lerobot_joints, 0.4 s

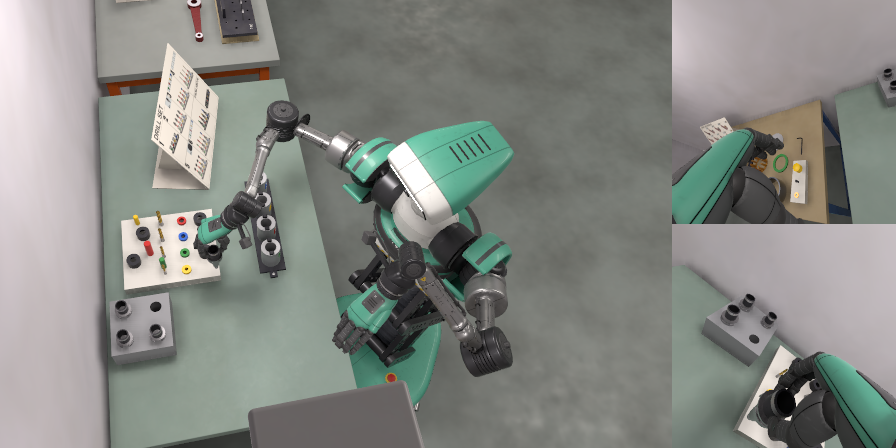R joints 93 78 -84 117 -123 82 -110, 488 -355 215, 1 -1 -100, 87 -49 1, 24, tips 15 26 124, 24 66 126, 6 64 125, -10 43 56, -22 42 51. L joints 119 37 -57 92 81 -115 50, 438 153 539, 0 0 -100, -100 0 0, 96, tips 15 12 123, 21 -106 124, 4 -106 125, -13 -107 122, -28 -104 102. Torso joints 314. Base. Camera 907 459 1834, -40 -35 -85, -75 66 8
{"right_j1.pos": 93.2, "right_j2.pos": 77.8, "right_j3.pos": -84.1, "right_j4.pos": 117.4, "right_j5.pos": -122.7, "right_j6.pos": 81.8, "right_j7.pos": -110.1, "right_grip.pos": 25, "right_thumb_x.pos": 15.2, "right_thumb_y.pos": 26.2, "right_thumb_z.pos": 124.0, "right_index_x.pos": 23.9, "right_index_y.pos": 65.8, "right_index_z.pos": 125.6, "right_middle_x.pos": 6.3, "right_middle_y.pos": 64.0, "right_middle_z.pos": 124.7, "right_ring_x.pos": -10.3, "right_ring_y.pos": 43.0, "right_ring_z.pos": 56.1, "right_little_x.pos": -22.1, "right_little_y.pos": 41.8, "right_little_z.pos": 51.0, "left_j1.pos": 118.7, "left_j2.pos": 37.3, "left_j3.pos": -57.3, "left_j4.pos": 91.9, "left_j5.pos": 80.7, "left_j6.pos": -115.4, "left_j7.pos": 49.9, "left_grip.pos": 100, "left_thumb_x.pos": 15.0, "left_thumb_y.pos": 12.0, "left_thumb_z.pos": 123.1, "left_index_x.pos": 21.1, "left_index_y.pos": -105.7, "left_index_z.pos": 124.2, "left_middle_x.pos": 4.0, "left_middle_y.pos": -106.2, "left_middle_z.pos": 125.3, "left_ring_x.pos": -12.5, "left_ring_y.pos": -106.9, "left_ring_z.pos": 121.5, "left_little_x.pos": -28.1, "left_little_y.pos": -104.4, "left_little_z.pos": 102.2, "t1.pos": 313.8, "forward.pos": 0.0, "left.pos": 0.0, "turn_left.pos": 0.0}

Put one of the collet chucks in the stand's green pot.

{"right_j1.pos": 92.9, "right_j2.pos": 88.2, "right_j3.pos": -81.8, "right_j4.pos": 132.0, "right_j5.pos": -120.3, "right_j6.pos": 85.4, "right_j7.pos": -106.6, "right_grip.pos": 9, "right_thumb_x.pos": 17.1, "right_thumb_y.pos": 45.1, "right_thumb_z.pos": 118.8, "right_index_x.pos": 22.0, "right_index_y.pos": 54.0, "right_index_z.pos": 121.9, "right_middle_x.pos": 5.8, "right_middle_y.pos": 56.2, "right_middle_z.pos": 121.7, "right_ring_x.pos": -10.7, "right_ring_y.pos": 42.5, "right_ring_z.pos": 55.8, "right_little_x.pos": -21.6, "right_little_y.pos": 41.8, "right_little_z.pos": 50.9, "left_j1.pos": 118.6, "left_j2.pos": 37.3, "left_j3.pos": -57.3, "left_j4.pos": 92.0, "left_j5.pos": 80.7, "left_j6.pos": -115.4, "left_j7.pos": 49.9, "left_grip.pos": 100, "left_thumb_x.pos": 15.0, "left_thumb_y.pos": 12.0, "left_thumb_z.pos": 123.1, "left_index_x.pos": 21.1, "left_index_y.pos": -105.7, "left_index_z.pos": 124.2, "left_middle_x.pos": 4.0, "left_middle_y.pos": -106.2, "left_middle_z.pos": 125.3, "left_ring_x.pos": -12.5, "left_ring_y.pos": -106.9, "left_ring_z.pos": 121.5, "left_little_x.pos": -28.1, "left_little_y.pos": -104.4, "left_little_z.pos": 102.2, "t1.pos": 313.9, "forward.pos": -0.1, "left.pos": 0.1, "turn_left.pos": 0.0}
